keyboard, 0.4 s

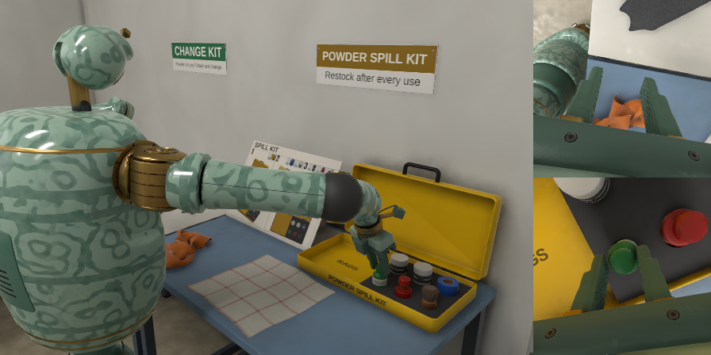R 282 579 1007, 30 94 16, 48 -1 -87, 31. L -461 434 1359, -1 100 1, 76 0 65, 40. Base. Camera 653, 0 31 95, 100 2 0

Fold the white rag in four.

R> r7 L> d86 f21 s57
